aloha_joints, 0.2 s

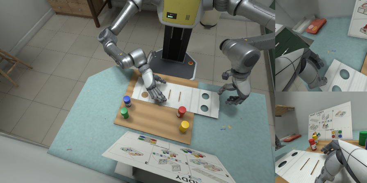R joints 51 39 -40 95 -117 46 -121, 653 37 815, -6 74 -67, 99 14 7, 104, tips 9 -10 133, 25 112 135, 7 113 135, -11 113 131. L joints 74 69 -61 111 77 -103 121, 645 322 869, -8 -28 -96, -41 -86 29, 35, tips 14 -25 134, 25 -76 135, 6 -77 135, -11 -77 131. Torso joints 520. Base. Camera 1075 78 1524, -45 -22 -86, -32 95 -7
[1.285, 1.198, -1.062, 1.938, 1.339, -1.790, 2.118, 0.34, 0.014, -0.025, 0.134, 0.025, -0.076, 0.135, 0.006, -0.077, 0.135, -0.011, -0.077, 0.131, 0.895, 0.676, -0.703, 1.661, -2.041, 0.800, -2.115, 1.00, 0.009, -0.010, 0.133, 0.025, 0.112, 0.135, 0.007, 0.113, 0.135, -0.011, 0.113, 0.131, 0.520, 0.000, 0.000, 0.000]

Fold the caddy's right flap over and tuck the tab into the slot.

[1.295, 1.181, -1.122, 1.895, 1.364, -1.772, 2.235, 0.34, 0.014, -0.025, 0.134, 0.025, -0.076, 0.135, 0.006, -0.077, 0.135, -0.011, -0.076, 0.131, 0.884, 0.672, -0.708, 1.653, -2.046, 0.787, -2.123, 1.00, 0.009, -0.010, 0.133, 0.025, 0.112, 0.135, 0.007, 0.113, 0.135, -0.011, 0.113, 0.131, 0.520, 0.000, 0.000, 0.000]
